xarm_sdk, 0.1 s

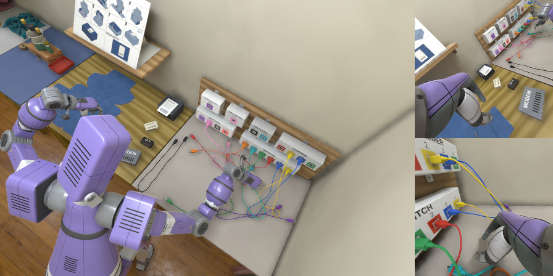R 503 -628 49, 55 -24 -80, -41 -91 0, 16, tips 15 25 124, 15 69 126, 6 43 74, -10 41 66. L 458 219 263, 0 -1 -100, -82 57 -1, 15, tips 15 -25 124, 15 -68 125, 6 -43 75, -10 -40 67. Base. Camera -61 -382 1251, 51 5 -86, 27 -96 10
right.set_servo_cartesian([502.6, -627.6, 49.2, -179.9, -36.7, -24.3])
right.set_gripper_position(143)
right.move_thumb(15.0, 24.9, 124.2)
right.move_index(15.0, 69.2, 125.7)
right.move_middle(6.5, 43.0, 74.1)
right.move_ring(-10.2, 40.6, 65.6)
left.set_servo_cartesian([458.5, 219.3, 263.3, -179.7, -0.3, -125.0])
left.set_gripper_position(136)
left.move_thumb(15.0, -25.3, 124.4)
left.move_index(15.1, -68.0, 125.3)
left.move_middle(6.2, -43.3, 74.6)
left.move_ring(-10.0, -40.1, 66.5)
base.move(0.0, 0.0, 0.0)

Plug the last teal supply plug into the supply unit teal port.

right.set_servo_cartesian([519.5, -621.4, 40.7, -179.8, -37.7, -24.3])
right.set_gripper_position(146)
right.move_thumb(14.5, 24.3, 124.0)
right.move_index(14.9, 68.9, 124.9)
right.move_middle(6.4, 43.2, 74.4)
right.move_ring(-10.3, 41.4, 64.9)
left.set_servo_cartesian([458.5, 219.4, 263.3, -179.7, -0.3, -125.0])
left.set_gripper_position(139)
left.move_thumb(15.2, -24.6, 124.7)
left.move_index(15.6, -68.3, 125.8)
left.move_middle(6.1, -43.1, 74.5)
left.move_ring(-10.0, -40.0, 66.6)
